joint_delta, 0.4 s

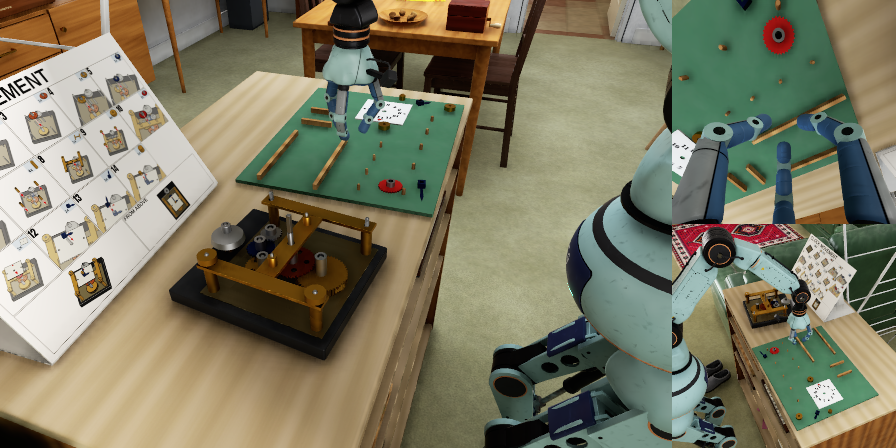R joints 12 25 101 4 46 -45, 474 -102 91, 1 2 -100, 87 49 2, 34, tips 0 -25 147, 22 13 146, -22 12 147. Torso joints 268. Base. Camera 238 686 500, 25 -75 -61, -95 -31 -1

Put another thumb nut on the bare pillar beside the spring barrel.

R629545457517508402501t500500500i500500500m500500500 B500500500
